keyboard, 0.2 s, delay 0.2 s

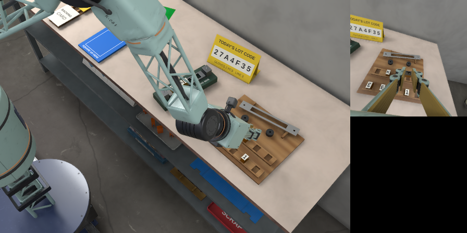R 226 1033 653, 56 74 38, 69 -16 -70, 21. Base. Camera 1986, -2 82 57, 100 3 0

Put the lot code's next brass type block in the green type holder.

> a20 w33 k1 q15 l3 x7
